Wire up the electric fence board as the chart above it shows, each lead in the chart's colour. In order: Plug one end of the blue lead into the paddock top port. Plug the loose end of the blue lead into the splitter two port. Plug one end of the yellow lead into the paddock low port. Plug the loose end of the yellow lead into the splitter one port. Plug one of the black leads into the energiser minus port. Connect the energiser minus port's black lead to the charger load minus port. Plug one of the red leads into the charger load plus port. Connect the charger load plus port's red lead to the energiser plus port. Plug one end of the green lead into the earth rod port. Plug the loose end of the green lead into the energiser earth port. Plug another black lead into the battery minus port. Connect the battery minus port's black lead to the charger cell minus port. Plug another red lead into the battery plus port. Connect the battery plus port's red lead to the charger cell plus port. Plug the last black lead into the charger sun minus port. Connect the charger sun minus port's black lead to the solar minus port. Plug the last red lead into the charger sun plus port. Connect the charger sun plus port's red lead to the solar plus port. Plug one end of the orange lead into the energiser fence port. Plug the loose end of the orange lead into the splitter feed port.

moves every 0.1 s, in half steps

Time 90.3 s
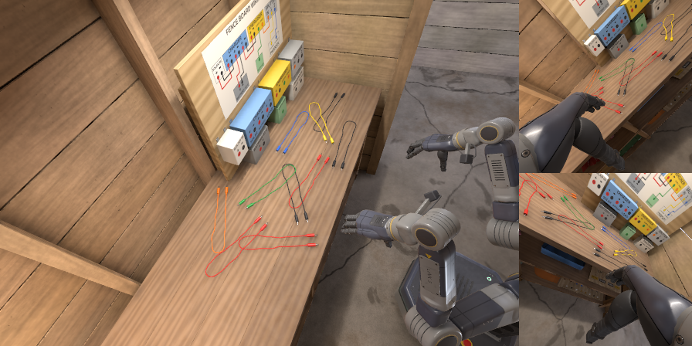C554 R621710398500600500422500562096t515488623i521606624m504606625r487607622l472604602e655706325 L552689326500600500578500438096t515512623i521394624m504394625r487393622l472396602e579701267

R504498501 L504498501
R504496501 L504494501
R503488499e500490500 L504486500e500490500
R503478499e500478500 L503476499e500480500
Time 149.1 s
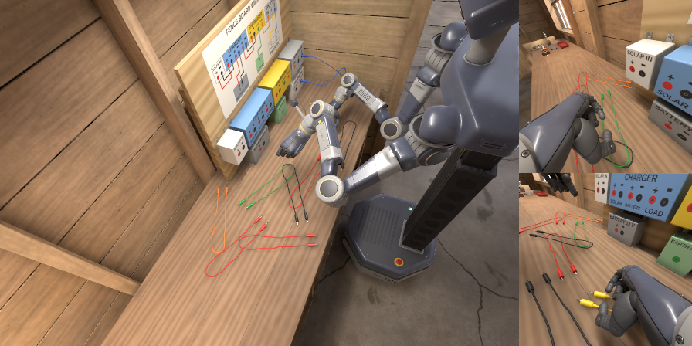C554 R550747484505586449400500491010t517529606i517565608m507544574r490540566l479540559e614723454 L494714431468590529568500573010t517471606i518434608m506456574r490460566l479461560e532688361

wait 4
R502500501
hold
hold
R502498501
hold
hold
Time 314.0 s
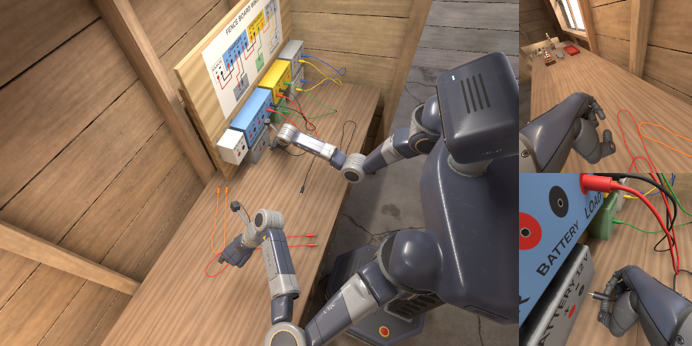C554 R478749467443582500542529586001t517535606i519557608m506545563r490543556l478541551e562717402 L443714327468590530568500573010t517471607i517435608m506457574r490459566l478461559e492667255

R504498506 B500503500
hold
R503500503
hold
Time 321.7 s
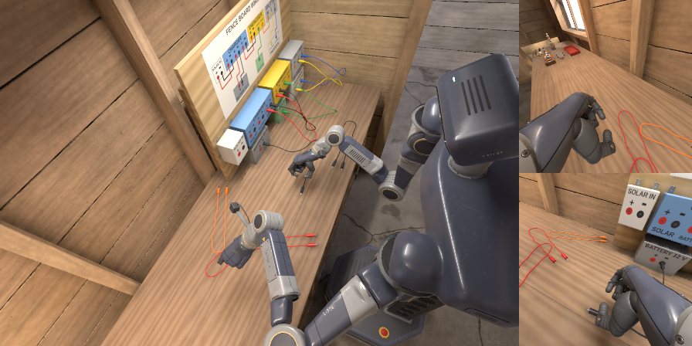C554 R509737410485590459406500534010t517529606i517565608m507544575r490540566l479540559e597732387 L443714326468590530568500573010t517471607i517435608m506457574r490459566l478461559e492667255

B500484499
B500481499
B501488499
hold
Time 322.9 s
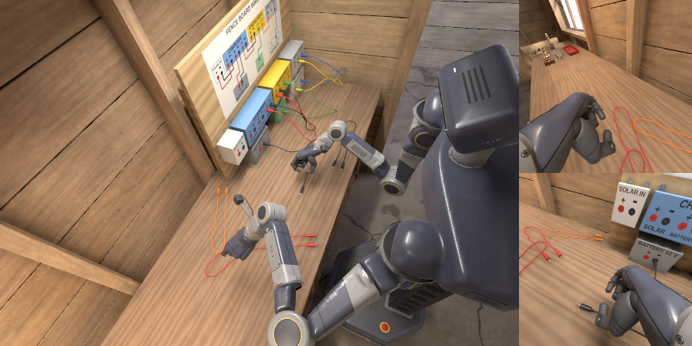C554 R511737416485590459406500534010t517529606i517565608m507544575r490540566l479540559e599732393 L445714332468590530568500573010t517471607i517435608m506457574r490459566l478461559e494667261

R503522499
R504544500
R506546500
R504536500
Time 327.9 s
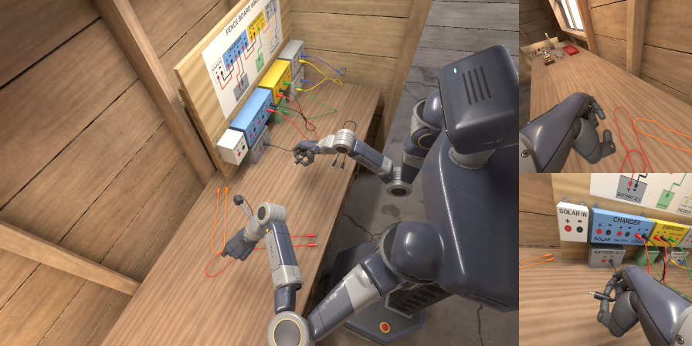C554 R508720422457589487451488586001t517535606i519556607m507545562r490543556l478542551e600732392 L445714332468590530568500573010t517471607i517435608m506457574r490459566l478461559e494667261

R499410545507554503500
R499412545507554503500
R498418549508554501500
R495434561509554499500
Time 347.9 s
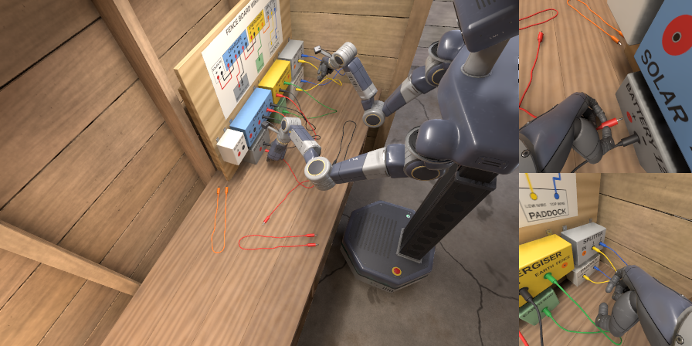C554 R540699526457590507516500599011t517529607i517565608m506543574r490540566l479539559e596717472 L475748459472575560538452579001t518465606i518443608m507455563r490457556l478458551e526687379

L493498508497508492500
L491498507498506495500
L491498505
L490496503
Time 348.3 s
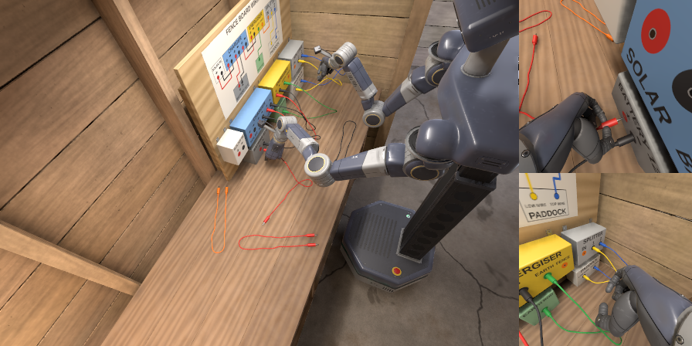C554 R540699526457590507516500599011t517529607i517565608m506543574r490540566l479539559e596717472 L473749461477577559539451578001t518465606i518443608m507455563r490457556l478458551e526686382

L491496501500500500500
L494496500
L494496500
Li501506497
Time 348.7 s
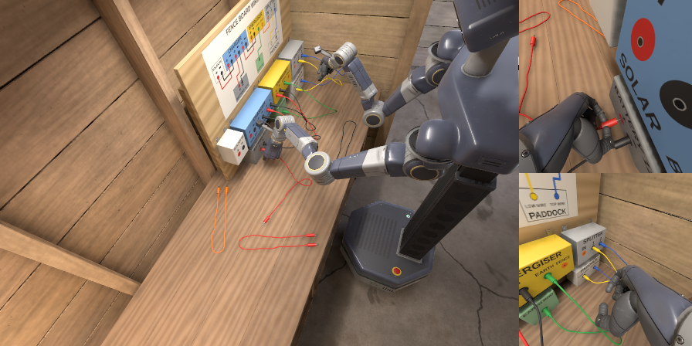C554 R541699526457590507516500599011t517529607i517565608m506543574r490540566l479539559e596717472 L471748461478577559539451578001t518465606i518443608m507455563r490457556l478458551e526685383

L498496499t501494497i501508496
Lt502492496i502509495
Lt502491496i502510495
L499498502t502487494i503513492m500500501
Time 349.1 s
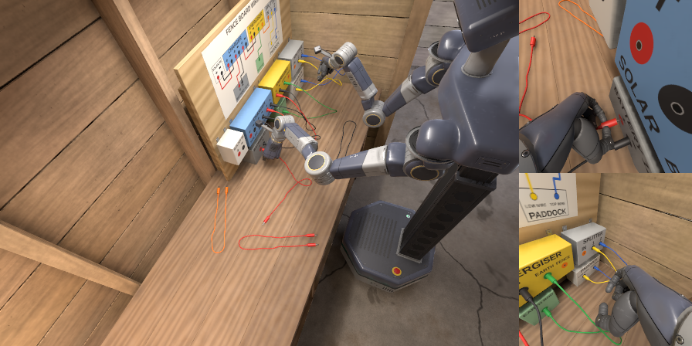C554 R541699526457590507516500599011t517529607i517565608m506543574r490540566l479539559e596717472 L471748461478577559539451578001t518465606i519443608m507455563r490457556l478458551e526685383

L496496505t504478487i505521485r500500501l501501501
L490494509t505472479i507526477
L487494512t505472479
L487492512t505471479i508528476m500500499r500500499l500499499
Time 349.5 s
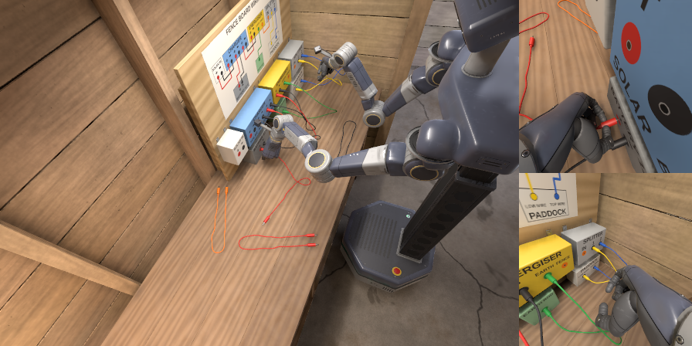C554 R541699526457590507516500599011t517529607i517565608m506543574r490540566l479539559e596717472 L470748462478578559539451578000t518464606i518443608m507455564r490457557l479459552e526684385

L483488515
L481488516t505473480i508529475
hold
L487490510
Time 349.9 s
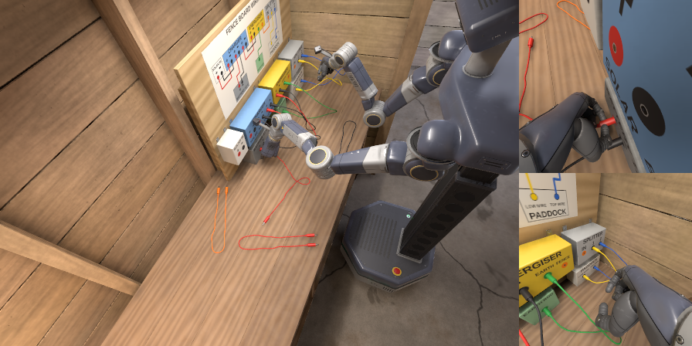C554 R541699525457590507516500599011t517529607i517565608m506543574r490540566l479539559e596717472 L469748463478578559538451579000t516461605i518440609m507455563r490457556l478458551e527684388

hold
L490492509
L495496502
L500500496
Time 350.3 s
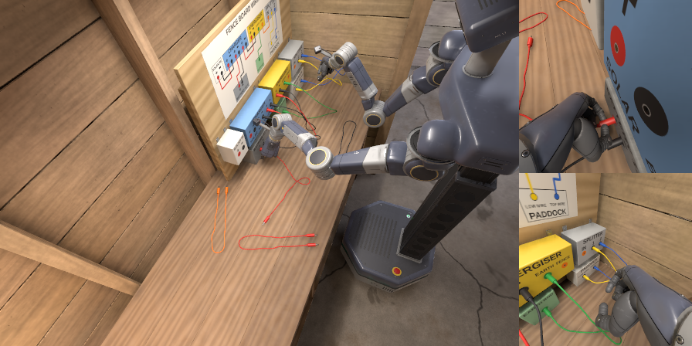C554 R541699526457590507516500599011t517529607i517565608m506543574r490540566l479539559e596717472 L469748463478577559539451578000t517461605i518440609m507455563r490457556l478458551e527684387

L504500491
L506500490
L506500491t505475479i508530476
hold
hold
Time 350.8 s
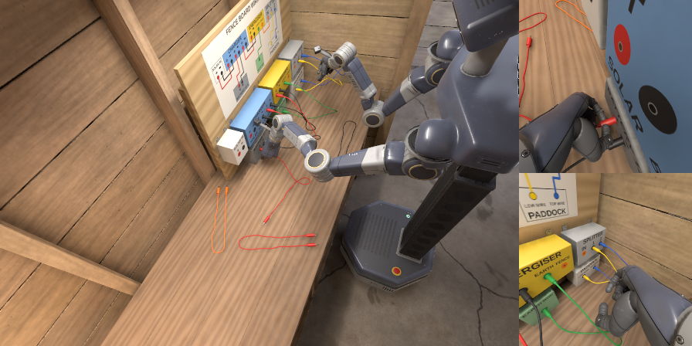C554 R540699526457590507516500599011t517529607i517565608m506543574r490540566l479539559e596717472 L469748463478577560540451578000t518461606i518440608m507455563r490457556l478458551e526685385

L503496497
hold
hold
hold
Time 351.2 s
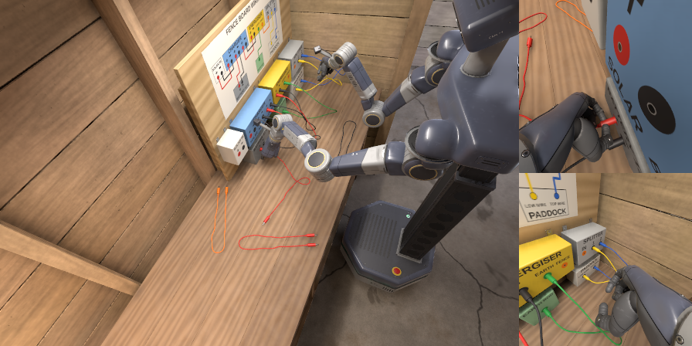C554 R540699526457590507516500599011t517529607i517565608m506543574r490540566l479539559e596717472 L469748463478577559539451578000t518461606i518440609m507455563r490457556l478458551e526684385

R511498478500490500500 Lt502483488i504521488
R519498458500478500500 Lt500497498i501504498
R523498438500468500500 L503492488t500501500i500499500
R518498423500460500500 L504488484t500502500i499497500
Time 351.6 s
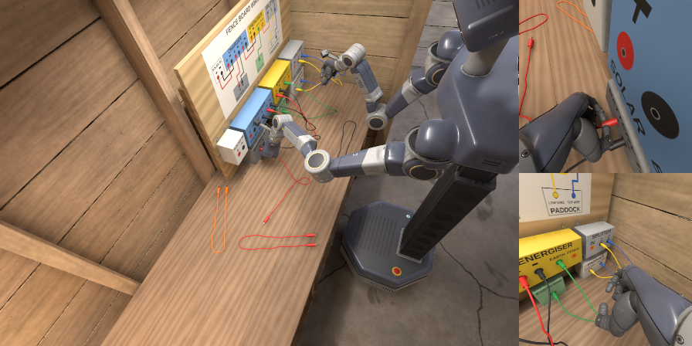C554 R544699516456590499497500600011t517529607i517565608m506543574r490540566l479539559e600720470 L469747462478577559539451578001t518463607i518440609m507455563r490457556l478458551e526684384

R501500412500452500500 L507480481t500503499i499496499
R482500404500446500500 L511472478497502501500t500507499i499493499m500500502r500501501l500501501
R465500404500446500500 L521464470495506502500t500507500i500496499m500501506r500503503
R454498406500446500500 L531462454489508506500r500502506l501502505
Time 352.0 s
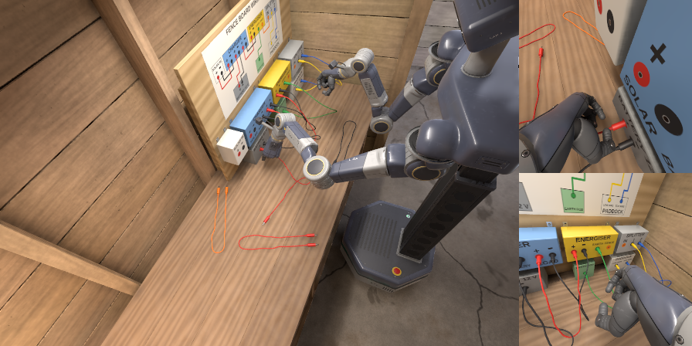C554 R539699495460590483459500591011t517529607i517565608m506543574r490540566l479539559e603722466 L472741456478579558542454578009t518470606i517434608m507456566r490459558l478459552e524684378

R445498411500446500500 L539462430478514511500i500501500m500500506r500500505l500501503e485486436
R438498419498446499500 L544464406470520516500m500500506r500500504l501502506e486482423
R437500438497452501500 L543468392467522519500e491482416
R437498457499460502500 L543474394466522521500r500500502l501501504e496480419
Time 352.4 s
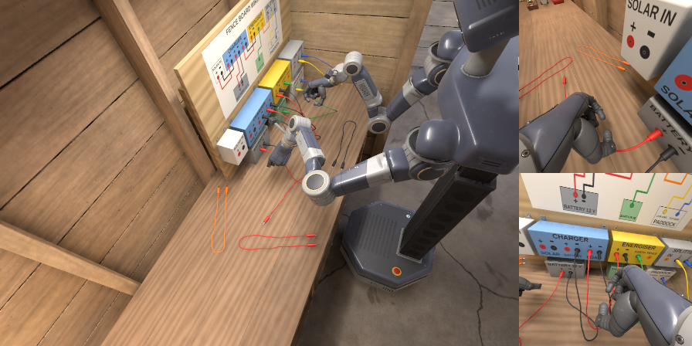C554 R526699478470590469428500570011t517529607i517565608m506543574r490540566l479539559e599720465 L481734435475587543557478579010t518471606i517435608m507456573r490460563l479461558e522681361

R451498478499472502500 L538478405470520520500m500500502r500500502e499478428
R468498489499482502500 L532480420475518518500r500500502
R484500498 L523486443482512512500r500500502
R496498500500498500500 L517490464488508508500
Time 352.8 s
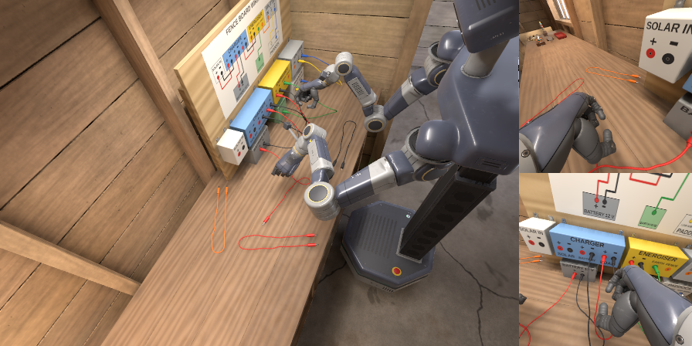C554 R519699476474590465420500561011t517529607i517565608m506543574r490540566l479539559e596718466 L487730420469589532568497574010t518471606i517435608m507457574r490460565l479461559e522677347

L510494480
L506498491497502501500
hold
hold
L502498501
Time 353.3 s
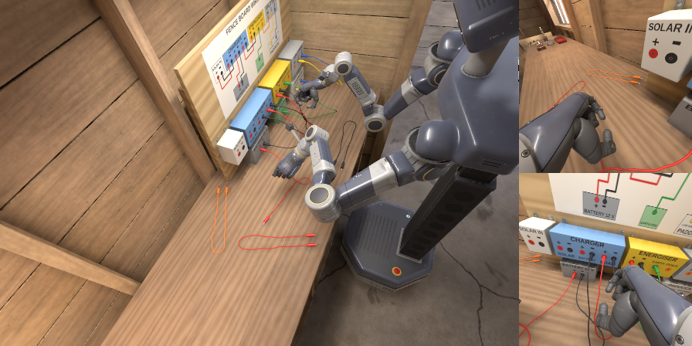C554 R519699476474590465420500560011t517529607i517565608m506543574r490540566l479539559e595718466 L488730418468590531569499572010t518471606i517435608m507457574r490460566l479461559e523676345

hold
L502498501
hold
L503498503
R504500501
L503500503
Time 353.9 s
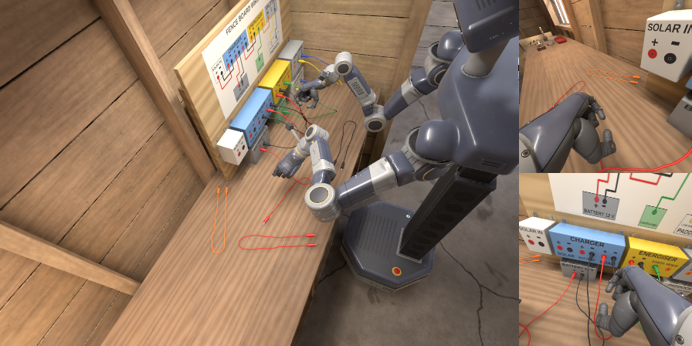C554 R520699476474590465420500561011t517529607i517565608m506543574r490540566l479539559e596718466 L488730418468590531569499573010t518471606i517435608m507457574r490460566l479461559e523676346

R504498501
hold
hold
B501502499
B500508499
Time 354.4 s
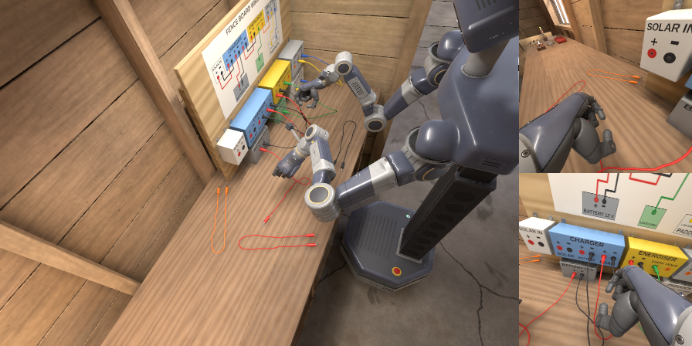C554 R520699476474590465420500561011t517529607i517565608m506543574r490540566l479539559e595718466 L488730418468590531569500572010t518471606i517435608m507457574r490460566l479461559e522677346

L501498498 B500516500
B500525500
L499500491500500500500 B500533500
B500541500
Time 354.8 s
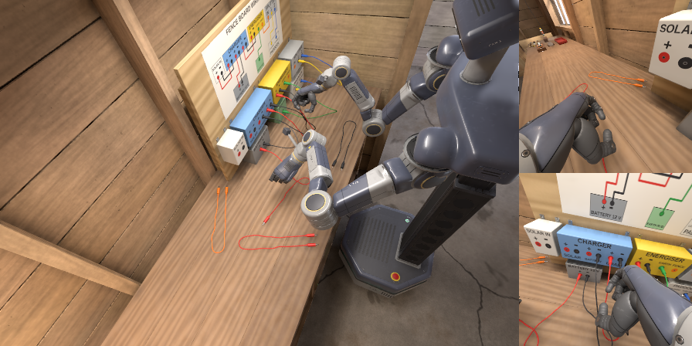C554 R516699468474590465421500561011t517529607i517565608m506543574r490540566l479539559e591718457 L483730410468590530569500572010t518471606i517435608m507457574r490460566l479461559e518677337

B500548500
L501498498 B500553500
B500557500
B500561500
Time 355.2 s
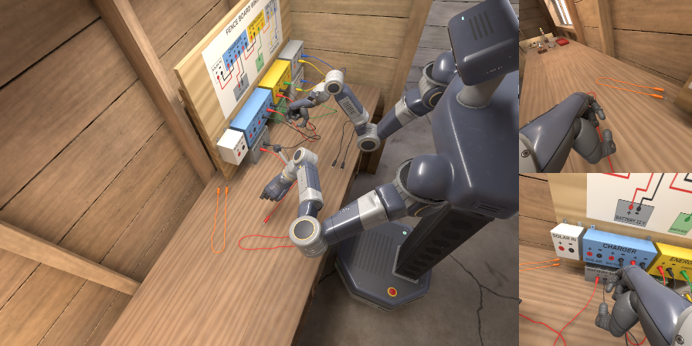C554 R505699447474590465420500561011t517529607i517565608m506543574r490540566l479539559e581718437 L473730389468590530569500572010t518471606i517435608m507457574r490460566l479461559e508676317

B500563500
B499564500
B499565500
B500564500
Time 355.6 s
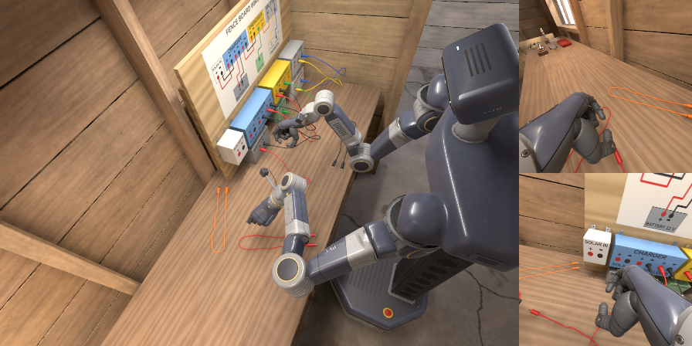C554 R493699422474590465420500561011t517529607i517565608m506543574r490540566l479539559e569718411 L461730364468590530569500572010t518471606i517435608m507457574r490460566l479461559e496676292

B500562500
B500558500
B500554500
B500549500
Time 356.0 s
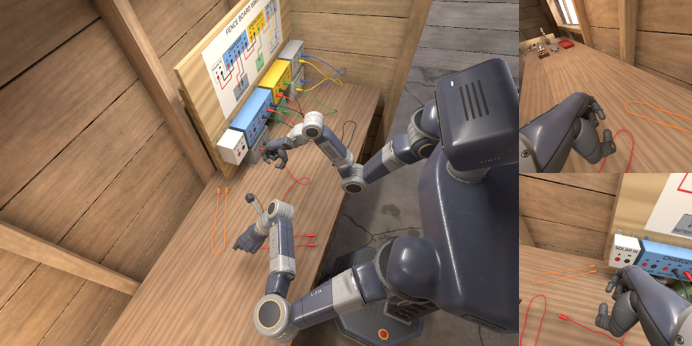C554 R481699398474590465420500561011t517529607i517565608m506543574r490540566l479539559e558718388 L449730340469590531569500572010t518471606i517435608m507457574r490460566l479461559e484676268

B500542500
B500535500
B500527500
B500519500
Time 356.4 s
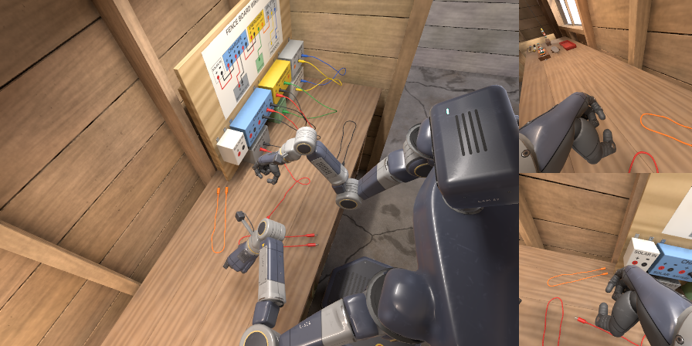C554 R475699384474590465421500561011t517529607i517565608m506543574r490540566l479539559e551718374 L443730326469590531569500572010t518471606i517435608m507457574r490460566l479461559e477676254

B500510500
hold
hold
hold
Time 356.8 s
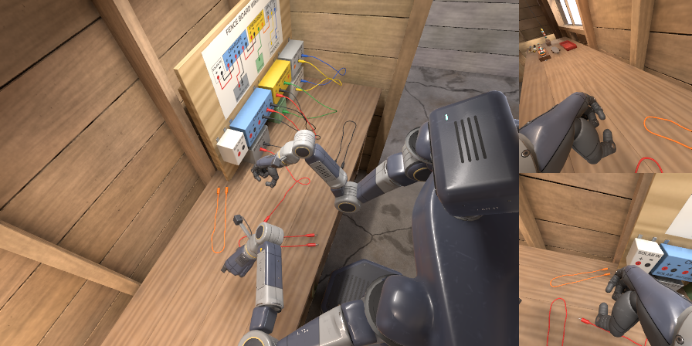C554 R474699382474590465421500561011t517529607i517565608m506543574r490540566l479539559e550718372 L442730324468590530569500572010t518471606i517435608m507457574r490460566l479461559e476676252

hold
hold
hold
hold
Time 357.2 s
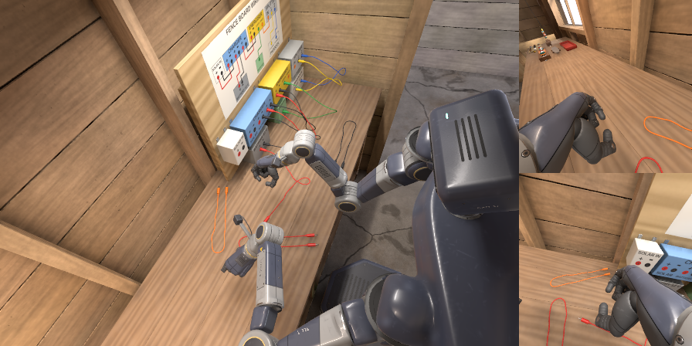C554 R474699382474590465420500561011t517529607i517565608m506543574r490540566l479539559e550718372 L442730324468590530569500572010t518471606i517435608m507457574r490460566l479461559e476676252

hold
hold
R523500490
R543508479
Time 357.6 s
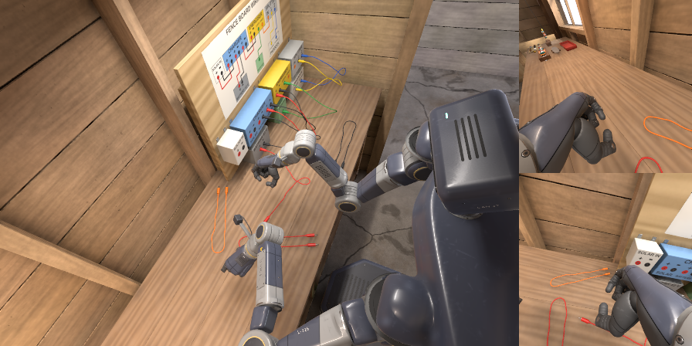C554 R475699381474590465421500561011t517529607i517565608m506543574r490540566l479539559e550718371 L442730324468590530569500572010t518471606i517435608m507457574r490460566l479461559e476676252

R541542478
R530578484
R516606492
R505618498
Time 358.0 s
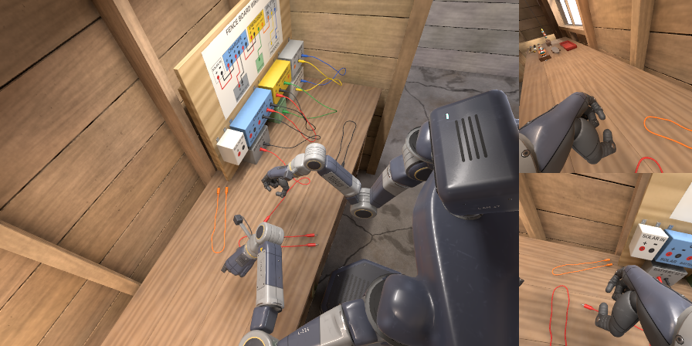C554 R482714377474590465420500561011t517529607i517565608m506543574r490540566l479539559e566727368 L442730324468590530569500572010t518471606i517435608m507457574r490460566l479461559e476676252

R494624504
R484618508
R468596515
R459570520
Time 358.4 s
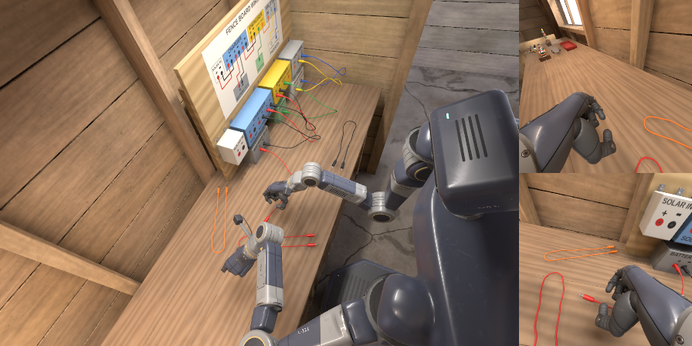C554 R478739379474590465420501560011t517529607i517565608m506543574r490540566l479539559e579731365 L442730324468590530569500572010t518471606i517435608m507457574r490460566l479461559e476676252

R472550517
R489534506
R500518500
R503506499
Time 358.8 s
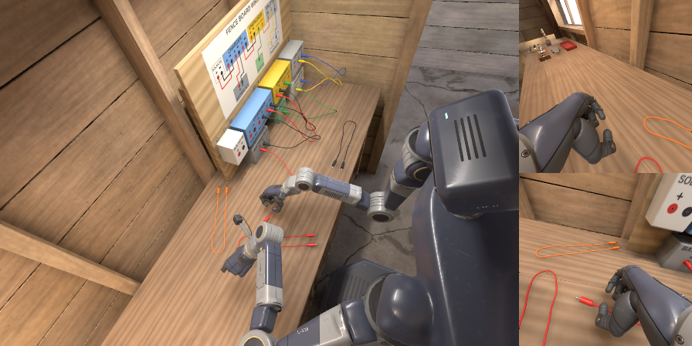C554 R473747381474590465420500561011t517529607i517565608m506543574r490540566l479539559e579731366 L442730324468590530569500572010t518471606i517435608m507457574r490460566l479461559e476676252

hold
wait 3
R503498499
hold
hold
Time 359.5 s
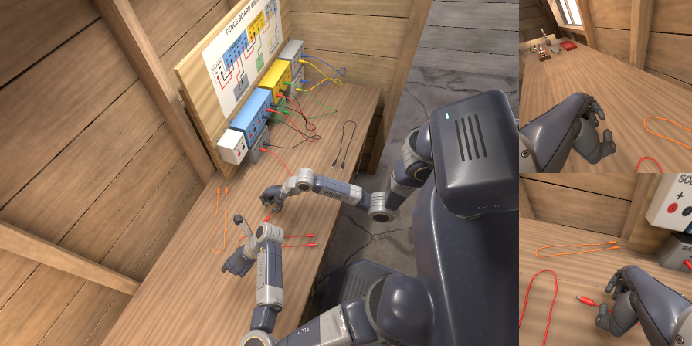C554 R473747381474590465421500561011t517529607i517565608m506543574r490540566l479539559e579731366 L442730324468590530569500572010t518471606i517435608m507457574r490460566l479461559e476676252

hold
R490514483
R478528469499500502500
R478532469
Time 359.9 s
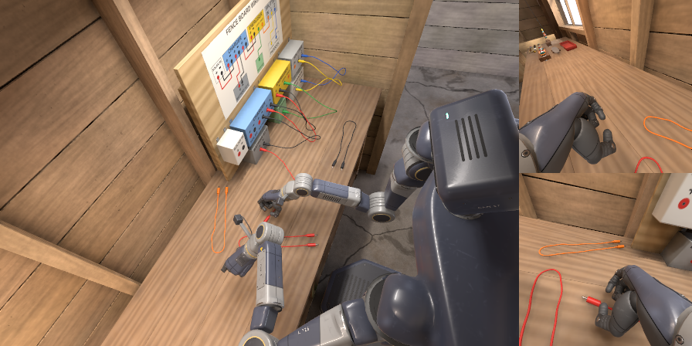C554 R470752377473590465420500561011t517529607i517565608m506543574r490540566l479539559e579731365 L442730324468590530569500572010t518471606i517435608m507457574r490460566l479461559e476676252

R484526476
R491522485
R500520496
R502518501
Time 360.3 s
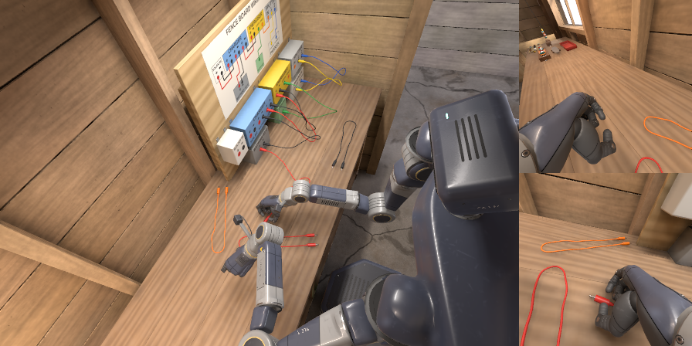C554 R468757374473590465420500561011t517529607i517565608m506543574r490540566l479539559e579731365 L442730324468590530569500572010t518471606i517435608m507457574r490460566l479461559e476676252

R502516501
R502514501
R504510500
R504504500
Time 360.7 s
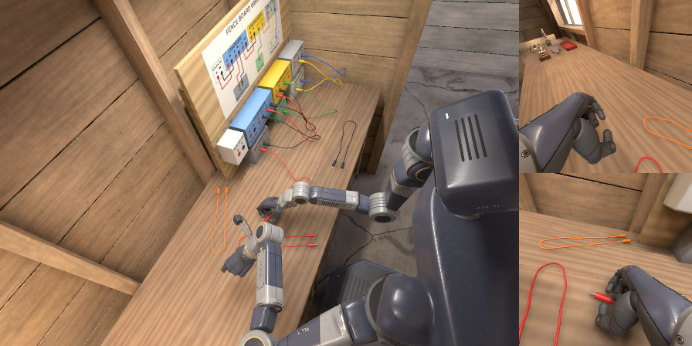C554 R468759374473590465420500561010t517529607i517565608m506543574r490540566l479539559e580731365 L442730324468590530569500572010t518471606i517435608m507457574r490460566l479461559e476676252

hold
hold
Rt500505500i501495500
R502500501
Ri501495500
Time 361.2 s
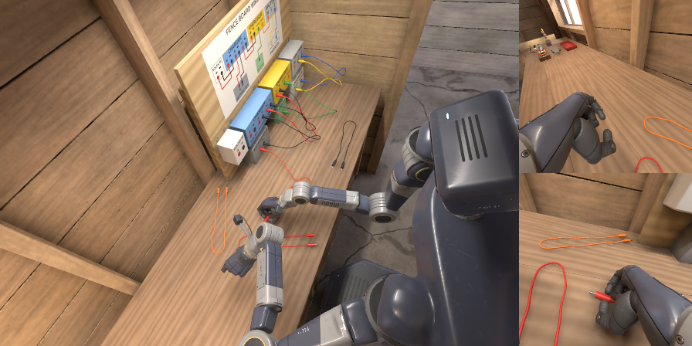C554 R469759374473590465420500561004t518533606i518561608m506543574r490540566l479539559e580731365 L442730324468590530569500572010t518471606i517435608m507457574r490460566l479461559e476676252

Ri501495500
Ri500495500
Rt500499500i500499500
Rt500502498i500497498m500500499r500500499
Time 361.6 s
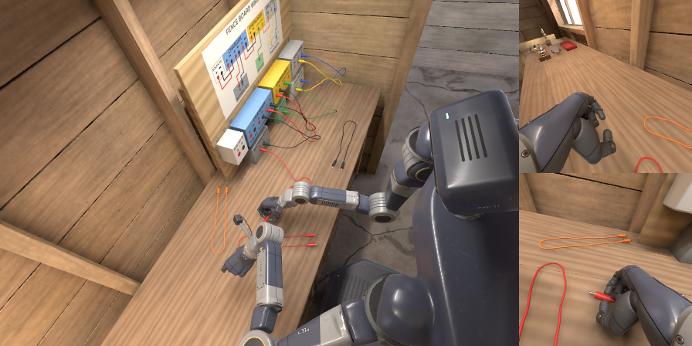C554 R468759375473590465421500561003t518533607i518558608m506543574r490540566l479539559e580731365 L442730324468590530569500572010t518471606i517435608m507457574r490460566l479461559e476676252

Rt500507496i501493495m500500497r500500497l500500497
Rt501508495i502492495
Rt501503498i501496498m500500497r500500497
Rt501504499i501496499m500500497r500500497l501501498
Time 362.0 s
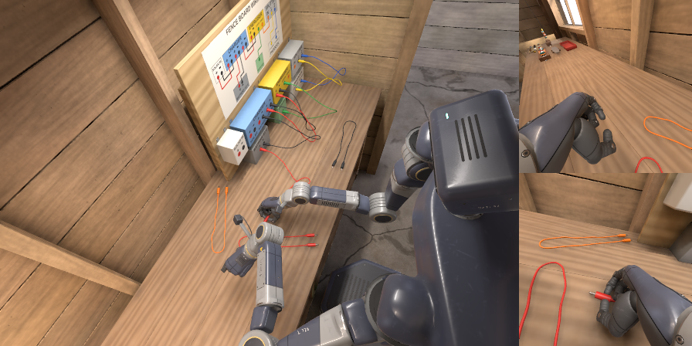C554 R468760375473590465421500561001t518534605i519557607m506543571r490540563l479539556e580731365 L442730324468590530569500572010t518471606i517435608m507457574r490460566l479461559e476676252

Rt500504499m500500497l501501498
Rm500500497r500500497l501501498
Ri500495498m500500497r500500497l500500498
hold
